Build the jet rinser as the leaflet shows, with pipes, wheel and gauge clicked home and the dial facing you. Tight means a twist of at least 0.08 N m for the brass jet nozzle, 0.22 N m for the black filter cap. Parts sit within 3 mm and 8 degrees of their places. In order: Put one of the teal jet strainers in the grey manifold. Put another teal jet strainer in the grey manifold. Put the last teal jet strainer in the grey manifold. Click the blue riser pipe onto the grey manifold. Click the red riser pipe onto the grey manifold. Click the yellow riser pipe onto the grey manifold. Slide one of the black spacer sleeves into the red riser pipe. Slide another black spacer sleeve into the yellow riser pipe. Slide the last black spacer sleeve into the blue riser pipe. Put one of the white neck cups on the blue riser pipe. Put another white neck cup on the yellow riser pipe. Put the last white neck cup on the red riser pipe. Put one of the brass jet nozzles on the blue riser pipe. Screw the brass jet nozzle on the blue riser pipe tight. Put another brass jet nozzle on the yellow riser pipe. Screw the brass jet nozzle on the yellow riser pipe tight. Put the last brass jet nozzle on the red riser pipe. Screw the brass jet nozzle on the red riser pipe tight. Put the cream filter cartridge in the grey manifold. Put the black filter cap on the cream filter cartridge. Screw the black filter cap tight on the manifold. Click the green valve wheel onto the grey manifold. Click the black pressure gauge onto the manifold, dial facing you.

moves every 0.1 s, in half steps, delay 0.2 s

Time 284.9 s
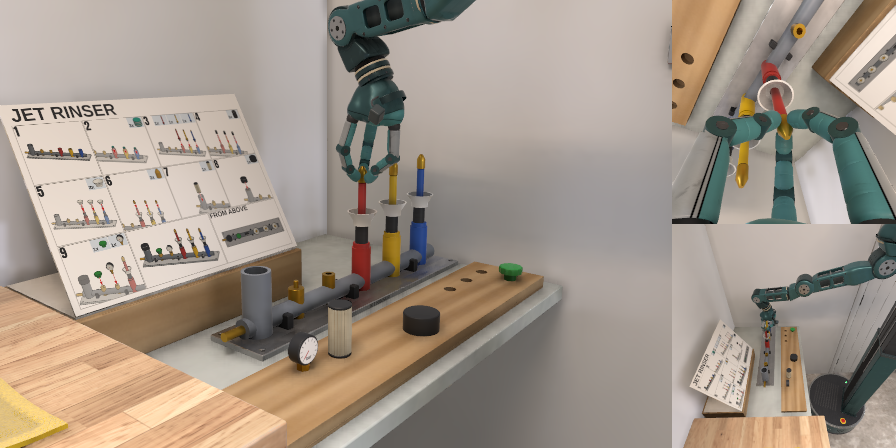C514 R517545521483598511417480552011t500487651i512507652m487508652e554464477

R501500504498420501500t500494500i503502499m496502500
R501502504500398500500t500492502i505503500m495503501
R500502503500392500500i506503500
R498500501500392500500i504502501
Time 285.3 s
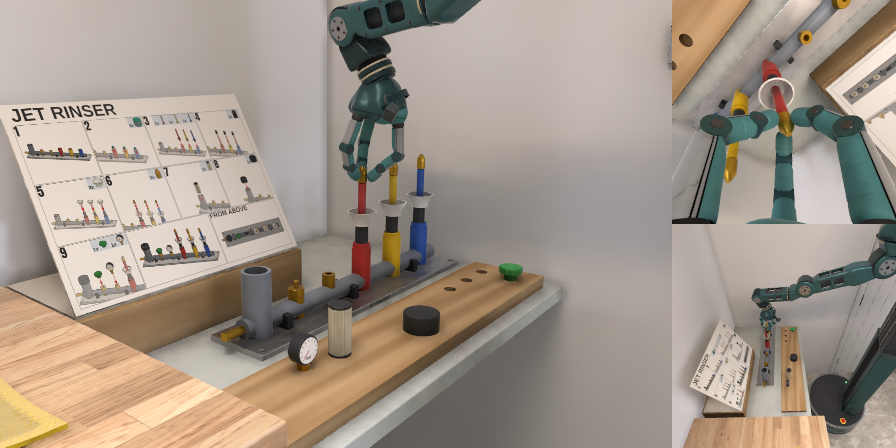C514 R518545522480598504404479519019t500483650i516509651m484509652e556470475

R498500501500392500500t500498501
R497500503501392502500
R497500503501390502500
R498502501500392500500
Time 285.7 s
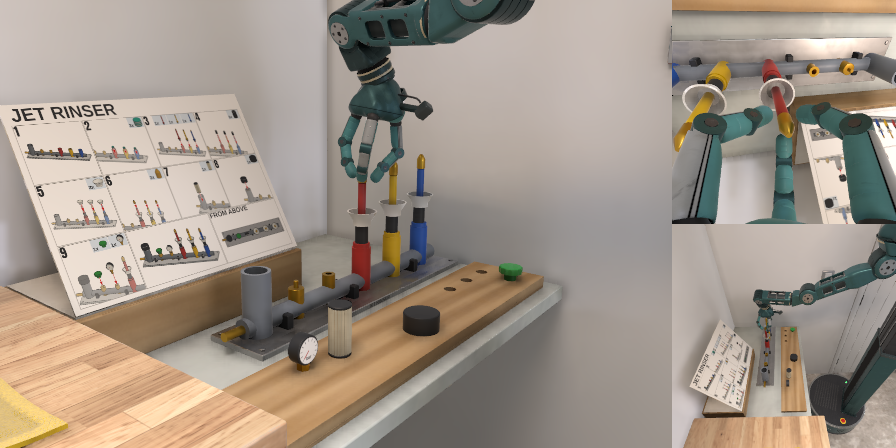C514 R518544522483598488418479447029t500478652i520512652m481511652e558478471

R497500500500390500500
R497500500500392500500
R497500500500392500500
R497500500500392500500
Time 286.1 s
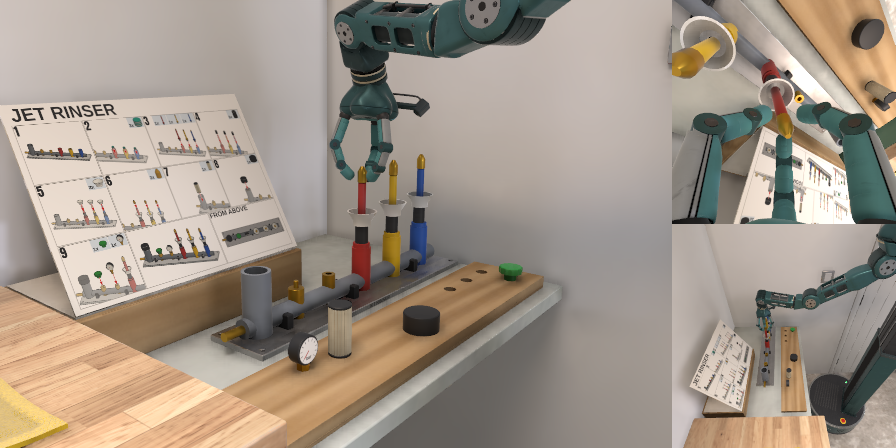C514 R517545522495598479477479405029t500477652i520512652m481511652e561484468

R497500500501398502500
R498500501501434502500
hold
R501500502500496500500
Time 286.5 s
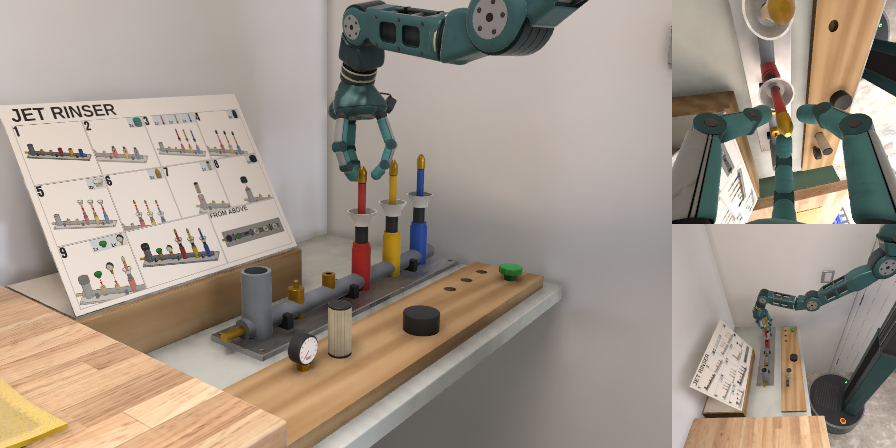C514 R517545522510598482546479414029t500477652i520512652m481511652e563486468

R502500499
hold
hold
Rt500503500i498499500m502499500
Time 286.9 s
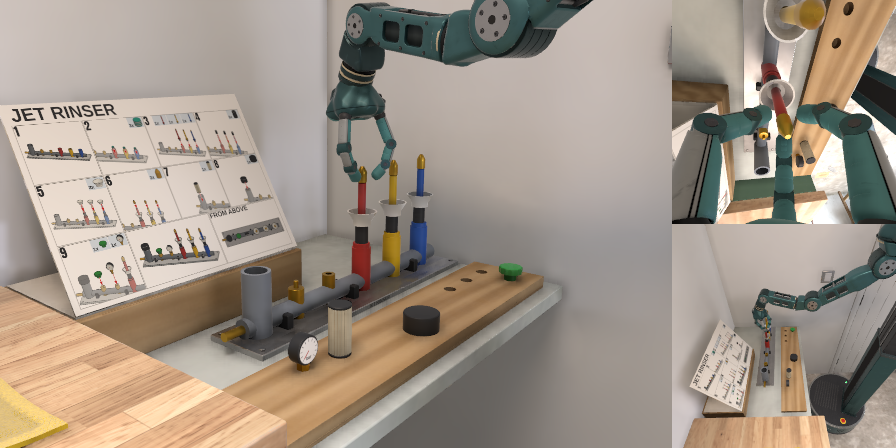C514 R517545522511598482550479416029t500477652i520512652m481511652e563486468

Rt500505500i493496500m504498500
R500500500500502500500i496498500
Rt500505500i496498500m504498500
R500500500500502500500t500505500i496498500m504498500
R500500500500502500500t500501500i499499500m501500500
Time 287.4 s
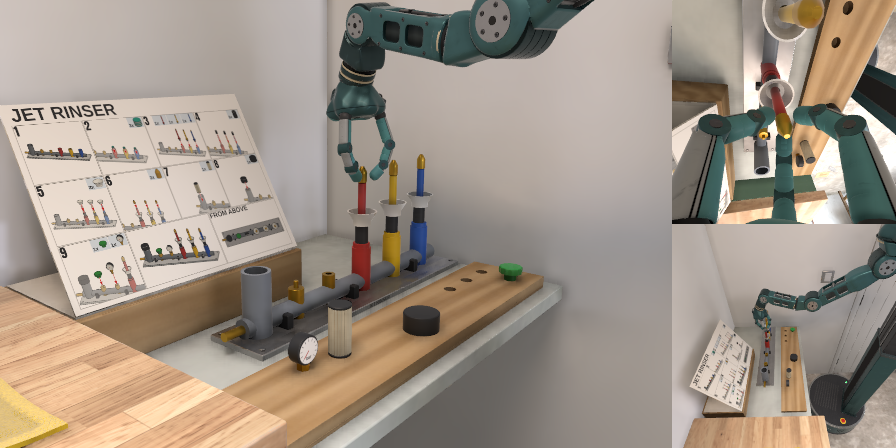C514 R517545522510598482549479415020t500482652i516509652m484509652e563486468

R500500500500502500500t500509496i488493494m512493494
R500500500500508500500t500517491i479488486m521488486
R503500500500542500500t500512494i486492491m515491491
R503498500500578500500t500512493i484491490m516491490
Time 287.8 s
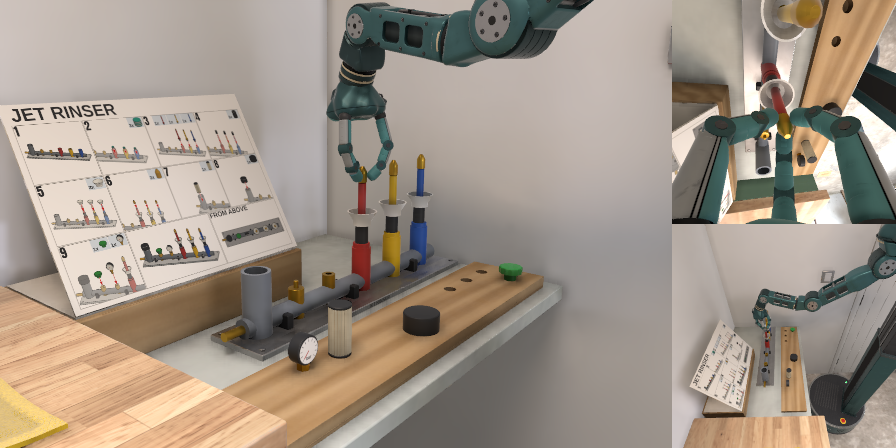C514 R517545522510598482548479415013t500485652i513507652m487508652e563486468

R503498500500598500500t500514492i482490488m519489487
R504498499500606500500t500517490i479488485m522487484
R504496499500608500500t500520488i475485481m526485480
R504496499500610500500t500523485i471483477m530483476
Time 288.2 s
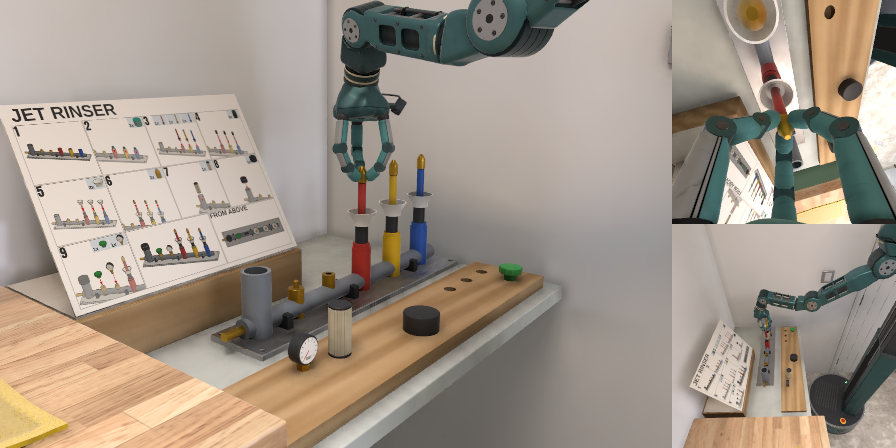C514 R517545522499598479498479402010t500487651i511507651m488507651e561485468

R503496497499610498500t500525484i470483475m532481473
R503496497499608498500i470483475
R502496499500608500500i470483474m533481472
R502496499500608500500t500519488i475486481m528484478
